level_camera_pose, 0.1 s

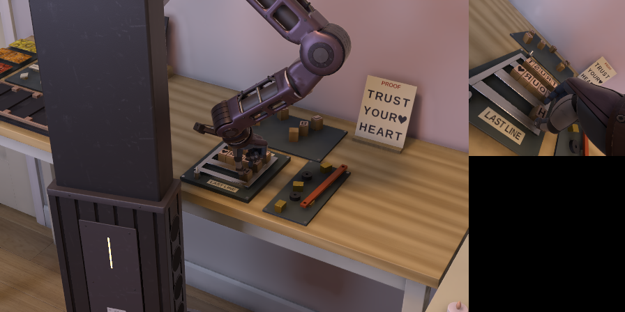R 22 987 1517, 1 100 -1, 51 0 86, 18, tips 12 18 104, 13 61 105, 5 36 62, -8 34 55, -18 32 50. Base. Camera 1858, 0 53 85, 100 1 0
R505747629501600499551500586018t500500500i500500500m500500500r500500500l500500500 B500500500

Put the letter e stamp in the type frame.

R505743633501600499543500590021t500498500i500502500
